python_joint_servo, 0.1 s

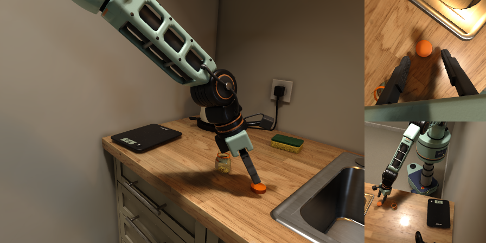R joints 60 67 -6 64 -13 24 -142, 362 -731 48, 5 -48 -88, -100 -4 -3, 54. Torso joints 284. Camera -154 -587 338, 95 6 -31, 7 -100 3
arm.servo_j([1.039, 1.169, -0.108, 1.109, -0.231, 0.414, -2.473])
arm.gripper.move(0.054)
torso.move(0.284)

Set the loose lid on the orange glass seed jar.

arm.servo_j([1.044, 1.185, -0.099, 1.096, -0.260, 0.408, -2.520])
